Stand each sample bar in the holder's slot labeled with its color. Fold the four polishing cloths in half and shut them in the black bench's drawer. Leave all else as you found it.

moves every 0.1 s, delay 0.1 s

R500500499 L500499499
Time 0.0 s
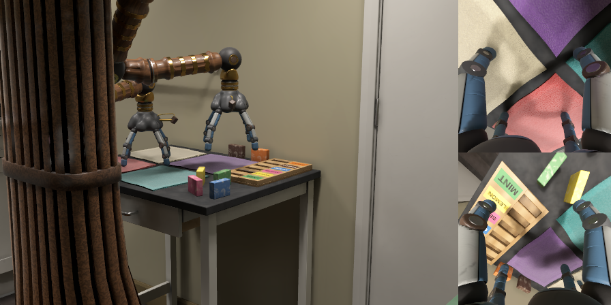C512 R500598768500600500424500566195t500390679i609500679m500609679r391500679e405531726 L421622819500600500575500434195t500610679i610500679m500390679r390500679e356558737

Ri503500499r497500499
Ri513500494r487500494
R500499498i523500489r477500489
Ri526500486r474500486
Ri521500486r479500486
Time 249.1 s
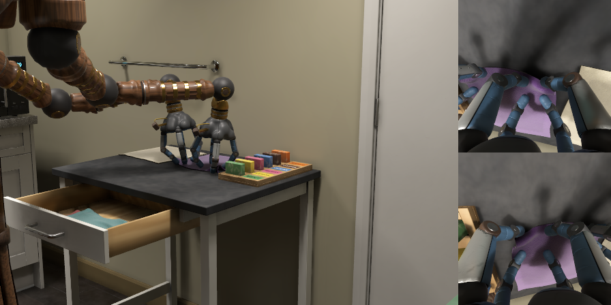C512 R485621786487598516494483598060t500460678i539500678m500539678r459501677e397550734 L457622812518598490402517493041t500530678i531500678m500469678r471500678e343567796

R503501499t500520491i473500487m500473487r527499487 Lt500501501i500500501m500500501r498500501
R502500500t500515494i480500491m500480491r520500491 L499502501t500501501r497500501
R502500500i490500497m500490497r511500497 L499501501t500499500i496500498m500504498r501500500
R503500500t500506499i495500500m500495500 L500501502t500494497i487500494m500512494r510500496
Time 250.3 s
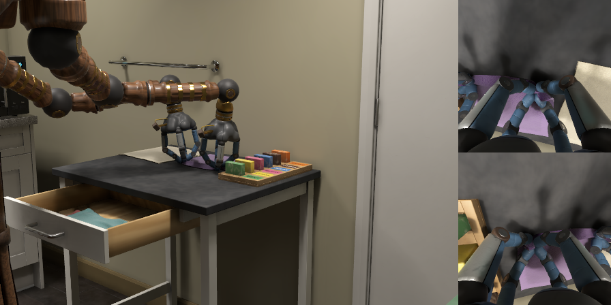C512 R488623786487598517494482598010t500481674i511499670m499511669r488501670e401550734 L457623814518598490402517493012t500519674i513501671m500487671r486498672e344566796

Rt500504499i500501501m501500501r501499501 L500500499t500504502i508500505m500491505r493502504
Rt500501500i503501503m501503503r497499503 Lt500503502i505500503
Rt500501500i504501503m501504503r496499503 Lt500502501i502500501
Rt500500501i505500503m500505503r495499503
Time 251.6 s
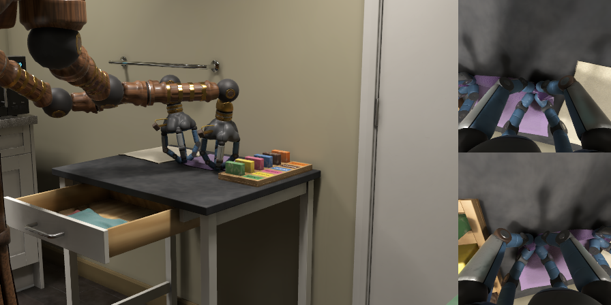C512 R488623787487598517494482598010t500483675i511500672m500513673r485501673e401550734 L457623814518598490402517493012t500517674i513502673m499485673r486499673e344566796

Rt500510495i490501494m501487493r514499492 Lt500484491i480497486m501524484r524501484
R500500499t500504498i498501499m501495498r506499497 Lt500490494i487497492m500517489r517501490
Rt500503499i500501500m501497499r504499498 L500500499t500495498i494497497m500510495r509502495
R500501499t500505498i497501499m501494498r507499497 Lt500498499i498497499m500506497r505502497
Rt500507497i496500498m501493496r508499496 Lt500498499i499497499m500506497r505502498
Rt500508496i494500497m501491495r510499495 L499501499t500496498i496497498m500508496r507502497
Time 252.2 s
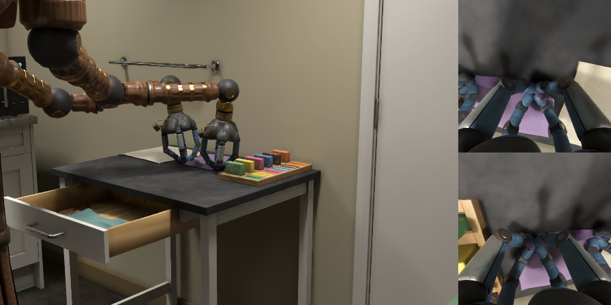C512 R489623787487598517494482598011t500483676i511500672m499513674r485501674e401550734 L457623814518598490402517493013t500517675i511503672m500484674r486498674e344566796

Lt500494497i494497497m500510494r509502495
Ri495500498m501492496r509499495 Li493497496m500512493r511502494
Rt500506497i497500499m501494497r507499496 Lt500492496i491497495m500513492r512502493
Rt500509495i493500496m501489494r511499494 Lt500488493i486497491m500519488r518502489
Rt500518489i481500487m501477485r524499484 L500500499t500479486i474497480m500531477r530502478
Rt500525483i472500478m501469476r532499475 Lt500478485i472497478m500533475r531502476
R499500498m501469476r532499475 Lr531502476
Ri473501478
Rr532499476 L500501499
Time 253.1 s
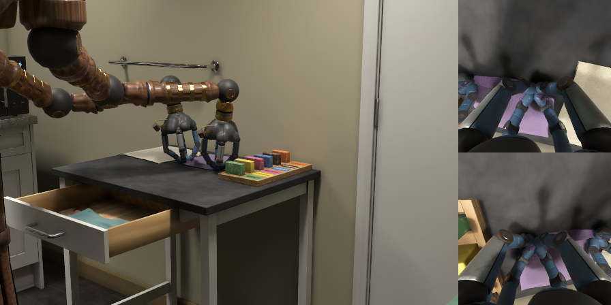C512 R488623786487598517494482598007t500485675i509499672m499511673r486501674e401550734 L457623814518598490402517492009t500515674i509503672m500486674r487498673e344566796

R500501499
L500500498r531502476
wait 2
R499500499 L500499499
R499495499e504495499 L500495499e502494499
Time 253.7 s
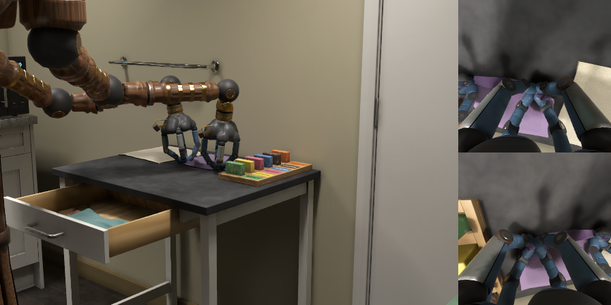C512 R488623786487598517494482598007t500485675i509499672m499511673r487501674e401550734 L457623814518598490402517492009t500515674i509503672m500486674r487498673e344566796

R500486499e504487499 L500486499e502486499
R500478499t500521486i476501482m500473480r528499479e504480500 L500477499t500484489i479497485m500526482r525502483e503479500
R499474498t500516490i483501488m500480487r522499486e504479500 L499473498t500489493i486497491m500519488r518502489e503477500
R499476498t500510494i490502494m500488493r514499492e505479500 L499476498t500494497i493497497m500512494r511502495e503478499
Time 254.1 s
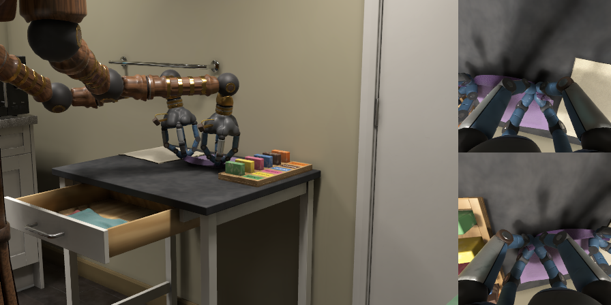C512 R488616787487598517494482598006t500485675i509498672m500511673r487501674e401545734 L457617814518598490402518493010t500515675i510503672m500485674r487498674e344561796

R500479499t500508495i493502496m500491495r511499494e506480499 L500479499i493497496m500512493r511502494e503478499
R501484499t500509495e506482499 L501485499i492497495r512502493e503480498
Rm501489494r512499493e506488498 L500492498t500492496i491497495m500514492r513502493e503486498
R500498498
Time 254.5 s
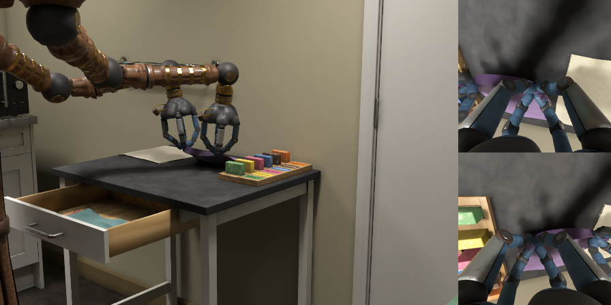C512 R488608787487598517494482598009t500483677i509498673m499512674r486501675e401536734 L457609814518598490402518493012t500516676i510503673m500485675r486498674e344553796

Ri492502495r513499493
Rt500510494 Lt500491495
hold
L500498499r514502492
Lm500515492
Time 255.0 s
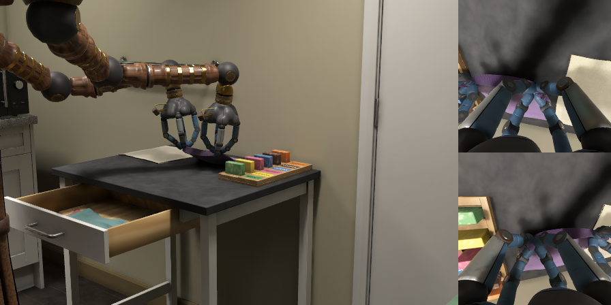C512 R488608787487598517494482598009t500483677i509498673m500512674r486501675e401535734 L457609814518598490402517493011t500516676i510503673m500485675r486498675e344552796

R500498499 L500497499
R500494499e505495500 L500494498i490497494e503494499
R500488498e505488499 L500488498e503488499
R500482498e505483499 L499482498e503481499
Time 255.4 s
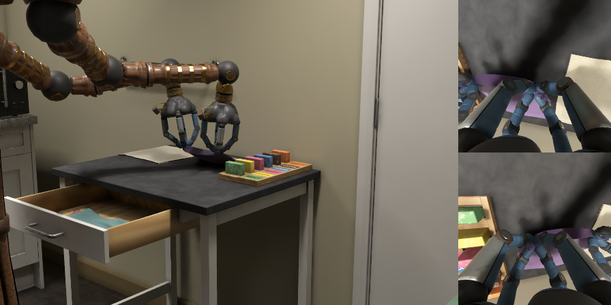C512 R488607787487598517494482598009t500483677i509498673m500512674r486501675e401534734 L457607814518598490402518493011t500516676i510503673m500485676r486498675e344551796

R499478498e505480499 L499477499e503478499
R499474498e505478500 L500474499e504476500
R500476499e506479500 L500476498e504477500
R501479499e506480500 L500479498e504479499
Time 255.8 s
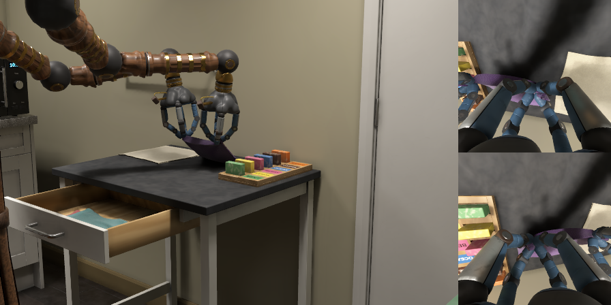C512 R488597786487598517494482598009t500483677i509498673m500512674r486501675e400526734 L457597814518598490402518493011t500516676i510503673m500485676r486498675e343542796

R501480499e506481500 L500480499e504480499
R500482499e505482499 L500482499e504480499
R500481498e505481499 L500481498e503479499
R499480498e505481499 L500480498e503479499
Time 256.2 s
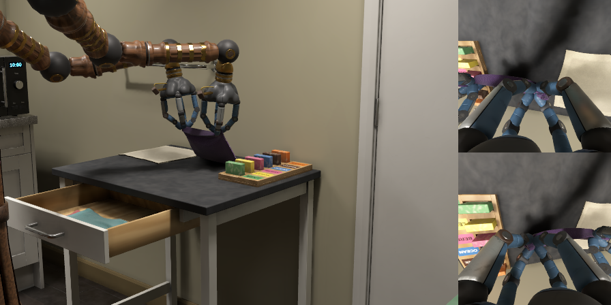C512 R488589787487598517494482598009t500483677i509498673m500512674r486501675e401518734 L457589814518598490402517493011t500516676i510503673m500485676r486498675e344534796

R499479498e505480500 L500479498e504479499
R500480498e506481499 L500480498e504479499
R501481499e506481499 L500481499e504479499
R500481499e506481499 L500480499e504479499
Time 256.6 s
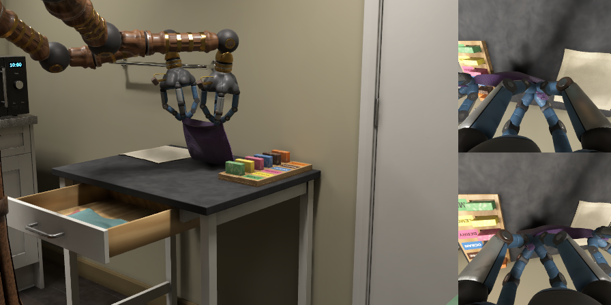C512 R488580787487598517494482598009t500483677i509498673m500512674r486501675e400509734 L457580814518598490402518493011t500516676i510503673m500485676r486498675e344526796

R500481498e506481499 L500481498e503479499
R500479498e506480499 L500479498e503479499
R500480498e506480500 L499479498e504479499
R500480498e506480500 L499480498e504479499
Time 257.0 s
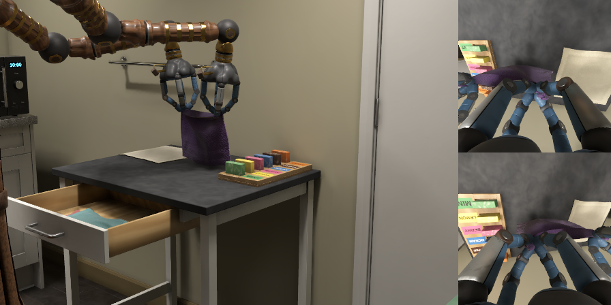C512 R488572787487598517494482598009t500483677i509498673m500512674r486501675e401501734 L457572814518598490402518492011t500516676i510503673m500485676r486498675e344517796

R500480498e506481499 L500481499e504479499
R500480499e506481499 L500480499e504479499
R500482499e506481499 L500482498e504479499
R500486498e506483499 L500486498e504481498
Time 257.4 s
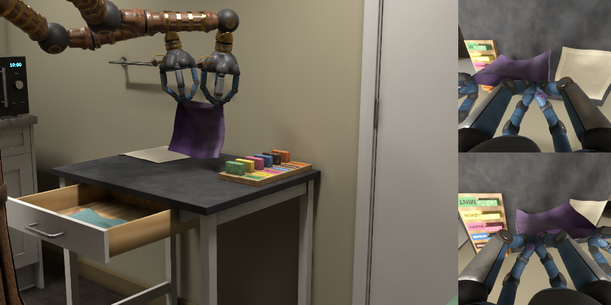C512 R488563787487598517494482598009t500483677i509498673m500512674r486501675e401492734 L457564814518598490402518493011t500516676i510503673m500485676r486498675e344509796

R499492498e506489498 L500492498e504487498
hold
hold
hold
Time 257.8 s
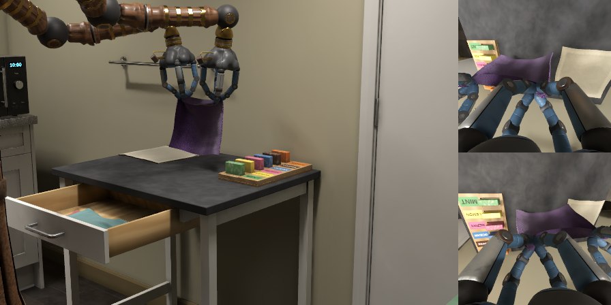C512 R488561787487598517494482598009t500483677i509498673m500512674r486501675e401488734 L457562814518598490402518493011t500516676i510503673m500485676r486498675e344504795

hold
R500498498
hold
hold
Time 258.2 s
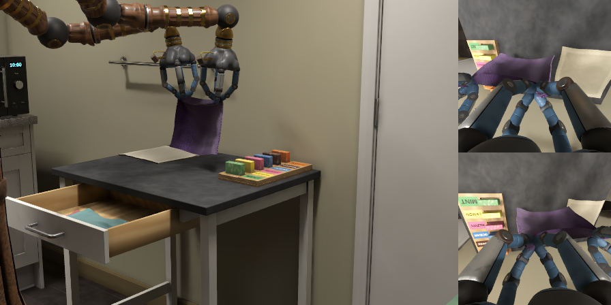C512 R488561787487598517494482598009t500483677i509498673m500512674r486501675e401488734 L457561814518598490402517493011t500516676i510503673m500485676r486498675e343504796

R500499498
hold
hold
hold
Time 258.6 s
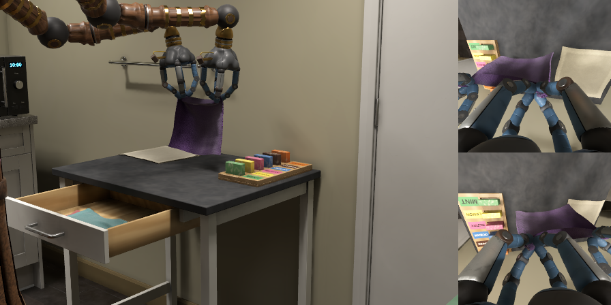C512 R488561787487598517494482598009t500483677i509498673m500512674r486501675e401488734 L457561814518598490402517493011t500516676i510503673m500485676r486498675e344504796

L499498499
hold
hold
L500499498
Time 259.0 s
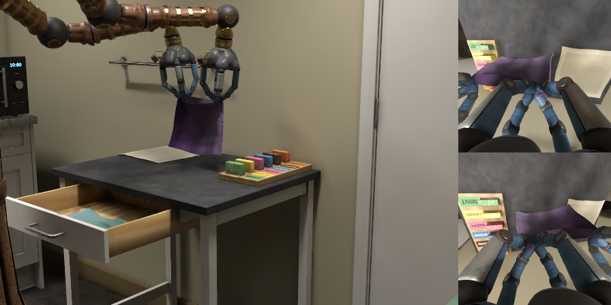C512 R488561787487598517494482598009t500483677i509498673m500512674r486501675e401488734 L457561814518598490402517493011t500516676i510503673m500485676r486498675e343504796

hold
hold
hold
hold
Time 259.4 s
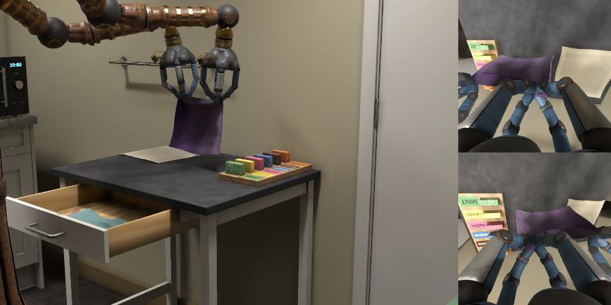C512 R488561787487598517494482598009t500483677i509498673m500512674r486501675e401488734 L457561814518598490402517493011t500516676i510503673m500485676r486498675e343504796

hold
hold
hold
hold
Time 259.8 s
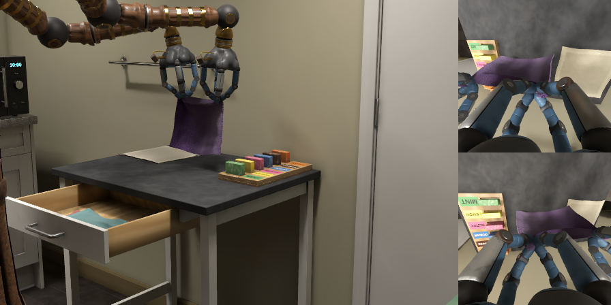C512 R488561787487598517494482598009t500483677i509498673m500512674r486501675e401488734 L457561814518598490402517493011t500516676i510503673m500485676r486498675e343504796

hold
hold
hold
R497499496 L497499496
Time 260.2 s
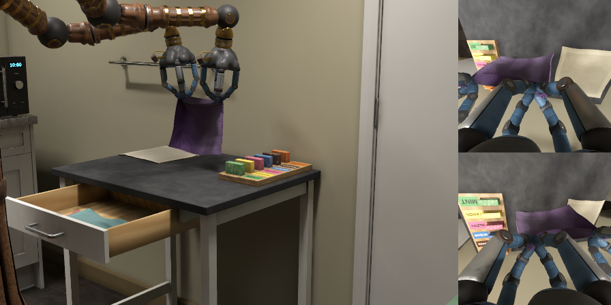C512 R488561787487598517494482598009t500483677i509498673m500512674r486501675e401488734 L457561814518598490402517493011t500516676i510503673m500485676r486498675e343504796

R494500493 L494500493
R490501489 L490500490
R488501487 L487500488
R485501486 L485501485
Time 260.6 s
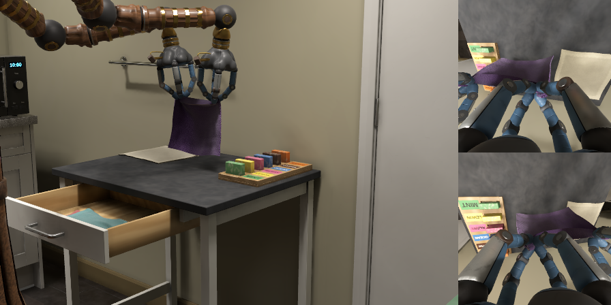C512 R485561784487598517494482598009t500483677i509498673m500512674r486501675e397489733 L454562812518598490402518492011t500516676i510503673m500485676r486498675e341506795

R484501483499500501500e488504498 L483502483499500501500
R481502480e485505498 L480502481
R479503478t500512493i489502493m500486492r515499491e481508496 L478503479499500501500
R476504476499500501500e479509495 L475503477t500489494i488497493m500517490r516502491
